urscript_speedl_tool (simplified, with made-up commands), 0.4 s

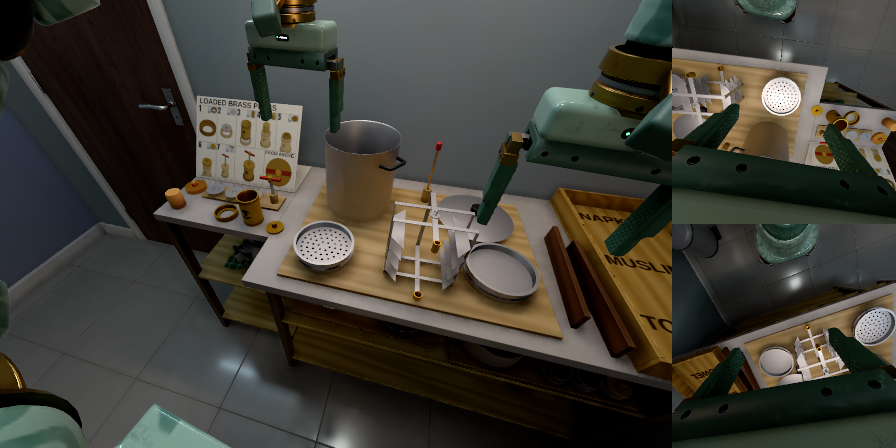R 219 187 200, 0 100 0, -93 0 37, 110. L -58 161 421, 0 100 0, -93 0 37, 110. Base. Camera 1412, 0 68 73, 100 0 0

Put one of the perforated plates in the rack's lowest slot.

right: speedl(in_tool([-0.024, -0.032, 0.051, -0.35, 0.07, 0.33]), a=5)
right: rq_move(173)
left: speedl(in_tool([0.002, 0.000, 0.001, 0.01, 0.00, 2.03]), a=5)
left: rq_move(172)
set_base([0.000, 0.000, 0.000])
